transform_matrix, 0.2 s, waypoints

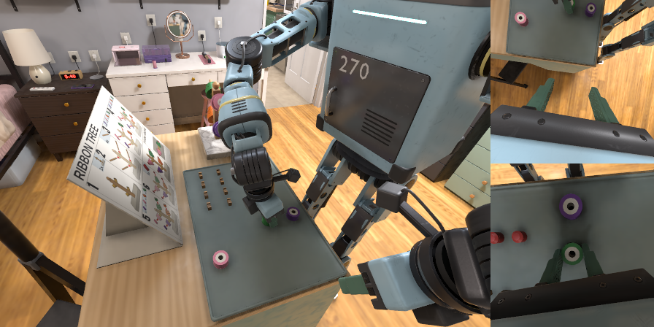R 377 50 28, -30 0 -95, -1 100 0, 34. L 391 316 192, -9 -37 -93, -97 25 -1, 63. Base. Camera 637 368 530, -39 -68 -62, -88 47 4
right matrix: -0.954 -0.009 -0.300 0.377 -0.008 1.000 -0.005 0.050 0.300 -0.002 -0.954 0.028; gripper: 0.034
left matrix: -0.233 -0.968 -0.088 0.391 -0.896 0.250 -0.366 0.316 0.377 -0.006 -0.926 0.192; gripper: 0.063
base: 0.000 0.000 0.000

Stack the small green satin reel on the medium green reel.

right matrix: -0.957 -0.009 -0.290 0.380 -0.010 1.000 0.001 0.028 0.290 0.004 -0.957 0.044; gripper: 0.000
left matrix: -0.234 -0.968 -0.088 0.391 -0.896 0.250 -0.366 0.316 0.377 -0.007 -0.926 0.193
